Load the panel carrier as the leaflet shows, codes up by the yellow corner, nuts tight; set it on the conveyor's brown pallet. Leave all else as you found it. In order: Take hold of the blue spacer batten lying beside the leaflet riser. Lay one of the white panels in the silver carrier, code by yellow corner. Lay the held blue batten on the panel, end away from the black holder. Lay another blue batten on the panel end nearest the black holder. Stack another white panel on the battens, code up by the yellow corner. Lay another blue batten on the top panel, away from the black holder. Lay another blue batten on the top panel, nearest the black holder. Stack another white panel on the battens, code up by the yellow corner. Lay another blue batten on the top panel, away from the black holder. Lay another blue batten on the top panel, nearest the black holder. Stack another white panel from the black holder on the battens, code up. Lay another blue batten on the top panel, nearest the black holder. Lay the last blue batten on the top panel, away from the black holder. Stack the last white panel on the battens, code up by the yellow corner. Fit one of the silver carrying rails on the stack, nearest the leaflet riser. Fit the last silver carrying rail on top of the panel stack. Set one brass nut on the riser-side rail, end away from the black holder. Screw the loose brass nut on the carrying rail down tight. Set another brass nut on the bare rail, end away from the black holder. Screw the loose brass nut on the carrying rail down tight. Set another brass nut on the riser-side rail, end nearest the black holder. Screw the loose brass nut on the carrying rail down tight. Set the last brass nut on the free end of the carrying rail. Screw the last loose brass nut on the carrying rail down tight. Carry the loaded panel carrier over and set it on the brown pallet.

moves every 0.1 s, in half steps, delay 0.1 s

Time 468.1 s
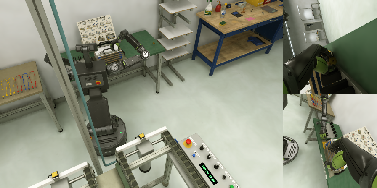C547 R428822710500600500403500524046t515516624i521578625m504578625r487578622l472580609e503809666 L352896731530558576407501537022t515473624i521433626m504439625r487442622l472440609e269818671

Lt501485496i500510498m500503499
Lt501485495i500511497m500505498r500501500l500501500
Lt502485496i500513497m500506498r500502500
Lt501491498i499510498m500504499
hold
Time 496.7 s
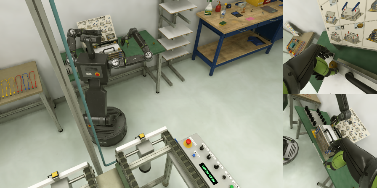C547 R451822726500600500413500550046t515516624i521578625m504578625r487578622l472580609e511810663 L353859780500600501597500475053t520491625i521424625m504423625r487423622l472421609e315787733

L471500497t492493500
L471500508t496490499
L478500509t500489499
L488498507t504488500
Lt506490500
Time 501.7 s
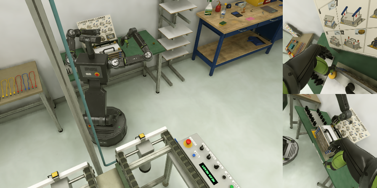C547 R451822726500600500413500550046t515516624i521578625m504578625r487578622l472580609e511810664 L351860787500600500597500475039t522478623i521424625m504423625r487423622l472421609e317791735

L515496474t495504501
L505496470t493502501
L495498472t492500500
L485500474t493498500e486488493
L475500480t493496499
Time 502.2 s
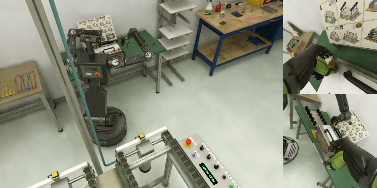C547 R451822726500600500413500550046t515516624i521578625m504578625r487578622l472580609e511810664 L354860780500600500597500475048t517486625i521424625m504423625r487423622l472421609e316788733

L468498490t496495499
L464498502t498494499
L469498513t501494500
L479498522t503495500
L490498528
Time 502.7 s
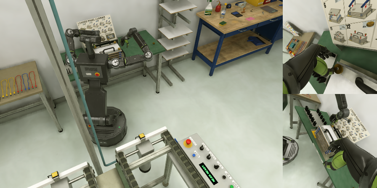C547 R451822726500600500413500550046t515516624i521578625m504578625r487578622l472580609e511810664 L346860780500600500597500475043t509482624i521424625m504423625r487423622l472421609e311788732

L505498528t506499501
L514498524t506502501
L524500516t506505501
L528500506t504507501
L530500494t502508501
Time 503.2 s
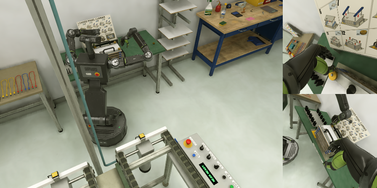C547 R451822726500600500413500550046t515516624i521578625m504578625r487578622l472580609e511810663 L349860787500600500597500475038t517477624i521424625m504423625r487423622l472421609e316791734

L527500482t500508501
L519498473t498507500e512492497
L509498468e505488496
L510498476t496502500
L516498487t497500500
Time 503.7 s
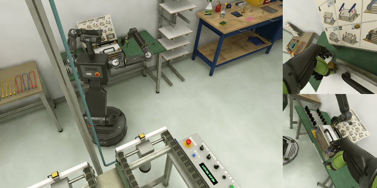C547 R451822726500600500413500550046t515516624i521578625m504578625r487578622l472580609e511810663 L355860782500600500597500475048t517487625i521424625m504423625r487423622l472421609e319789734

L517500493t498497500
hold
L499498498t500497500
hold
hold
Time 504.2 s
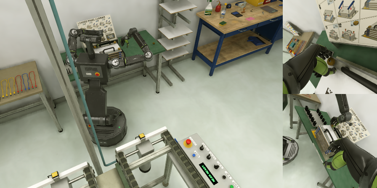C547 R451822726500600500413500550046t515516624i521578625m504578625r487578622l472580609e511810664 L358860781500600500597500475045t515484625i521424625m504423625r487423622l472421609e320789734

hold
Lt500495500i500505500m500505500r500506500l500504500
L497498499t500494500
Li500505500m500505500r500506500l500504500
Lt500495500i500505500m500505500r500506500l500504500
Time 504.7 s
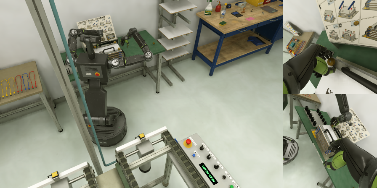C547 R451822726500600500413500550046t515516624i521578625m504578625r487578622l472580609e511810663 L357860781500600500597500475036t515479625i521428625m504428625r487428622l472425609e320789734

Lt500495500i500505500m500505500r500506500l500504500
Lt500495500i500505500m500505500r500506500l500505500
Lt500494500i500505500m500505500r500506500l500505500
Lt500499500i500505500m500505500r500506500l500505500
Li500501500m500505500r500506500l500506500
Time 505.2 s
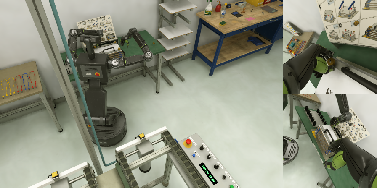C547 R451822726500600500413500550046t515516624i521578625m504578625r487578622l472580609e511810663 L357860781500600500597500475024t515474625i521434626m504435626r487437622l472431609e320789734

Lt500493498i500504499m500501499r500503499l500507500
Lt502474492i499512496m500505498
Lt504459482i499521492m500509495
L497498499t506454477i499525490m501512495
Lt506456477i499526489
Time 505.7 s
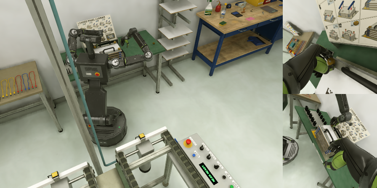C547 R451822726500600500413500550046t515516624i521578625m504578625r487578622l472580609e511810663 L358860781500600500597500475020t515471624i521435626m503437625r487441621l472439609e320789734

Lm501513495r500501500l501501500
hold
Lt507458478m501515494
hold
hold
L496498500500546500500
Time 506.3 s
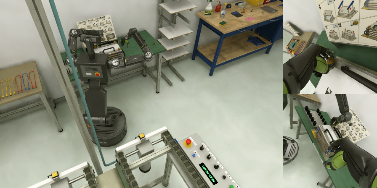C547 R451822726500600500413500550046t515516624i521578625m504578625r487578622l472580609e511809664 L358860781500600500597500475017t514469624i527439625m504436626r487442621l473440609e321789734

L497498499500584500500
L497498499502564499500e457482485
L497498499502526499500
L498498501t504458478i492524489
hold
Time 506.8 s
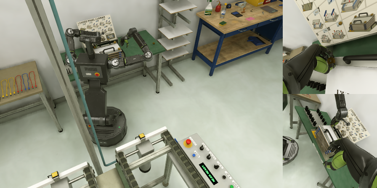C547 R450822726500600500413500549046t515516624i521578625m504578625r487578622l472580609e511810664 L358860780500600500579500438016t519469624i528438625m504437625r487442621l473440609e312786732

L499496503500508500500
L496498502500548500500i488523489m501515493
L494498500502582499500
L493498499502562499500t502462479m503519491
L489498494t502463480i497523489m503521490
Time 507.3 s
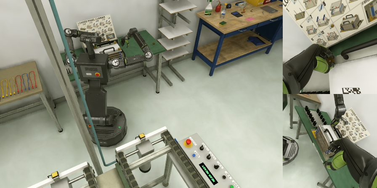C547 R451822726500600500413500550046t515516624i521578625m504578625r487578622l472580609e511809664 L359860781501600501550500413014t520465623i521439625m502434626r487442621l473440609e303786729

L488498492500504500500t500464480i499522490
hold
Lt497467481m502512495
Lt497477488i504518493m501508497
Lt495496498i502506498m500502499
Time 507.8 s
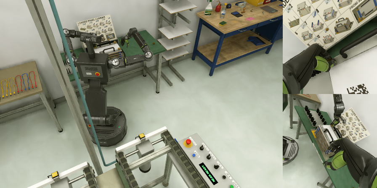C547 R451822726500600500413500550046t515516624i521578625m504578625r487578622l472580609e511810663 L358860782500600501546501411000t527443613i516441624m504440624r487442621l473440609e301786729

Lt500521510i499497501m499495501r500499500l500499500
Lt499522509i497496500m499493501r500496500l500496500
Lt499523509i498495500m499493501r500494500l500494500
Lt493542510i500486499m500488500r500488500l501487500
Lt488549510i502486500m500490500r500489500l500488500
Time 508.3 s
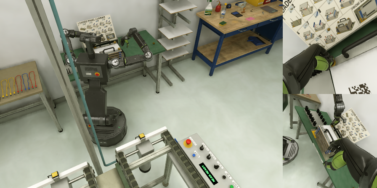C547 R451822726500600500413500550046t515516624i521578625m504578625r487578622l472580609e511810663 L357859781500600502547501411000t528446614i515433625m502433625r487437621l473435610e301786728

Lt484554508i504492501r500488500l500489500
Lt484550504i504499501m501497501l499493500
Lt487544501
Lt498504500i502501500
Lt505481502m501500500
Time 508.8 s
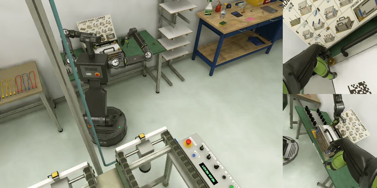C547 R451822726500600500413500550046t515516624i521578625m504578625r487578622l472580609e511810664 L358860780500600500546500411069t509507622i520423626m503423626r487424621l472421610e301786729

Lt506477502
hold
Lt501494500
hold
L497498499500492500500t500499500
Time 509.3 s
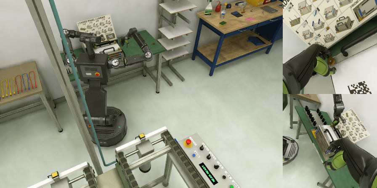C547 R451822726500600500413500550046t515516624i521578625m504578625r487578622l472580609e511810663 L358860780500600500546500411045t515484625i521424625m504423626r487423621l472421610e301786729

L497498499500454500500e546494511
L499498498499420498500
L501498497500438500500
hold
L495498498500496500500
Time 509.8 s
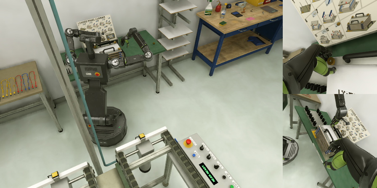C547 R451822726500600500413500550046t515516624i521578625m504578625r487578622l472580609e511810663 L358860780500600500578500438044t515483625i521424625m504423626r487423621l472421610e312787732

hold
Lt500495500i500505500m500506500r500505500l500503500
hold
Lt500495500i500505500m500506500l500503500
Lt500495500i500505500m500506500r500504500l500503500
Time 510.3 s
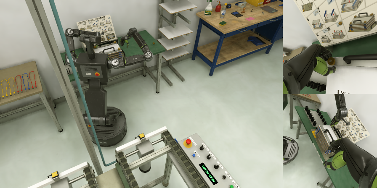C547 R451822726500600500413500550046t515516624i521578625m504578625r487578622l472580609e511809663 L358860780500600500578500438035t515479625i521428625m504429626r487428621l472423610e312787732

Lt500496500i500505500m500506500r500504500l500503500
Lt500495500i500505500m500506500r500504500l500503500
Lt500495500i500501500m500506500r500504500l500504500
Lt500495500m500501500r500504500l500504500
Lt500499499i500502499m500502499r500506500l500506500
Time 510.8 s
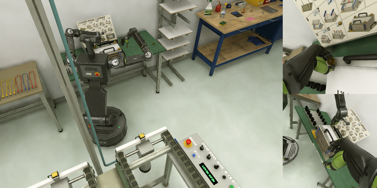C547 R451822726500600500413500550046t515516624i521578625m504578625r487578622l472580609e511809663 L357860780500600500578500438024t515473625i521432626m504436626r487434621l472428610e312787732

Lt501483495i500511497m500506497r500507500l500510500
Lt503468487i499520494m500512495
Lt505458479i499526491m501515494
L499496498t504465484i499522492m501512495
Lt503471488i499519494m501510496
